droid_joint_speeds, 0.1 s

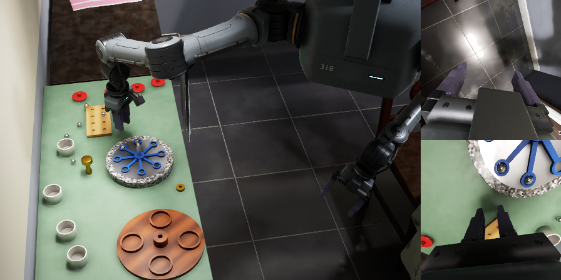R joints 92 32 111 95 68 0 -121, 184 -678 921, 0 0 -100, 100 -10 0, 27. L joints -51 5 -25 127 -1 -55 11, 161 34 789, 26 -38 -89, -15 -92 35, 94. Torso joints 471. Base. Camera 1464 87 2193, -69 -25 -68, -34 94 0

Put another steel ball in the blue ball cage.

[0.05, 0.65, -0.05, -0.70, 0.02, 0.28, 0.00, 0.71, -0.04, 0.01, -0.05, 0.11, 0.08, -0.07, -0.05, 0.00, -0.036, 0.000, 0.000, 0.00]
